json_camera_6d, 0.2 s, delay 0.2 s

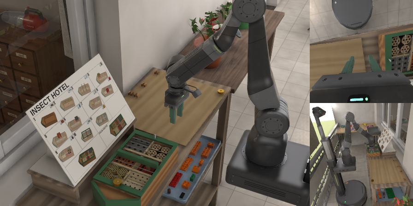R 84 54 1694, 0 82 57, -54 48 -69, 44. Base. Camera 1995, 0 -82 -58
{"arm": {"position": [0.084, 0.054, 1.694], "rotation": [0.844, 0.306, -0.441, -0.536, 0.480, -0.694], "gripper": 0.044}, "base": [0.000, 0.000, 0.000]}

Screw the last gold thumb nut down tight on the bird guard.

{"arm": {"position": [0.134, 0.008, 1.758], "rotation": [0.968, 0.142, -0.208, -0.251, 0.559, -0.790], "gripper": 0.044}, "base": [0.000, 0.000, 0.000]}
